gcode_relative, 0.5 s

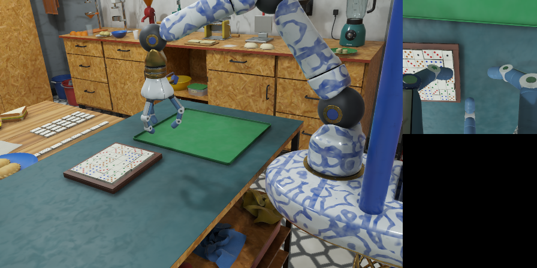R 522 173 141, 2 1 -100, -90 44 -1, 62, tips 0 -38 140, 34 20 142, -35 20 142. Base. Camera -110 892 546, 51 -75 -42, -84 -54 -5

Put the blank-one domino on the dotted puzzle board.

G91 G1 X-15.0 Y-5.8 Z11.0 A-0.5 B0.5 C0.1 S127.9
M100 (thumb) 0.0 -28.7 0.5
M100 (index) 24.4 14.1 0.5
M100 (middle) -24.1 14.2 0.5
